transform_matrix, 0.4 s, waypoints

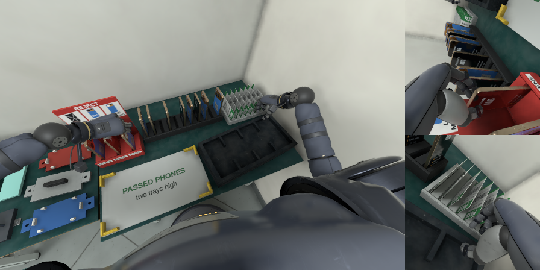R 483 -435 98, 0 0 -100, 99 16 0, 18, tips 15 24 124, 15 70 125, 6 43 75, -10 40 67, -21 39 60. L 530 191 166, 56 -1 -83, -4 100 -3, 20, tips 15 -29 124, 24 -64 125, 6 -64 125, -10 -41 60, -22 -40 54. Base. Camera 115 -20 674, 50 -15 -85, -29 -96 0
right matrix: -0.155 0.988 -0.004 0.483 0.988 0.155 0.002 -0.435 0.003 -0.003 -1.000 0.098; gripper: 0.018; thumb: 0.015 0.024 0.124; index: 0.015 0.070 0.125; middle: 0.006 0.043 0.075; ring: -0.010 0.040 0.067; little: -0.021 0.039 0.060
left matrix: -0.825 -0.037 0.564 0.530 -0.050 0.999 -0.006 0.191 -0.564 -0.033 -0.825 0.166; gripper: 0.020; thumb: 0.015 -0.029 0.124; index: 0.024 -0.064 0.125; middle: 0.006 -0.064 0.125; ring: -0.010 -0.041 0.060; little: -0.022 -0.040 0.054
base: 0.000 0.000 0.000

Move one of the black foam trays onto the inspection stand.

right matrix: -0.155 0.988 -0.004 0.483 0.988 0.155 0.003 -0.435 0.003 -0.003 -1.000 0.098; thumb: 0.015 0.023 0.124; ring: -0.010 0.040 0.066
left matrix: -0.825 -0.038 0.565 0.525 -0.050 0.999 -0.006 0.189 -0.564 -0.033 -0.825 0.181; ring: -0.010 -0.041 0.065; little: -0.022 -0.039 0.058
